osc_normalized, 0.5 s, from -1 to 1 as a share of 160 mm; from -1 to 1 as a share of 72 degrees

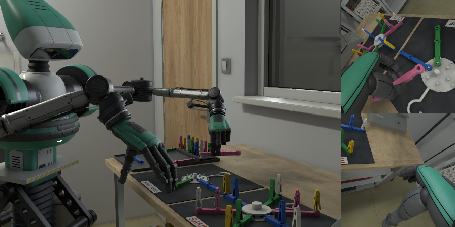R 525 -285 187, 0 0 -100, 100 0 0, 96, tips 15 -12 123, 21 106 124, 4 106 125, -13 107 122, -28 104 102. L 506 367 110, 2 0 -100, -32 95 -1, 10, tips 15 -36 124, 23 -61 125, 6 -61 125, -10 -43 56, -22 -42 51. Base. Camera 876 -1049 441, -36 93 -13, 93 36 -2

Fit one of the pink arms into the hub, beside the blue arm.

[0.000, 0.000, 0.000, 0.000, 0.000, 0.000, -1.00, 0.000, 0.000, 0.000, 0.000, 0.000, 0.000, 0.000, 0.000, 0.000, 0.000, 0.000, 0.000, 0.000, 0.000, 0.000, 0.052, -0.049, -0.398, -0.001, 0.003, -0.045, 1.00, 0.000, 0.000, 0.000, 0.000, 0.000, 0.000, 0.000, 0.000, 0.000, 0.000, 0.000, 0.000, 0.000, 0.000, 0.000, 0.000, 0.000, 0.000]
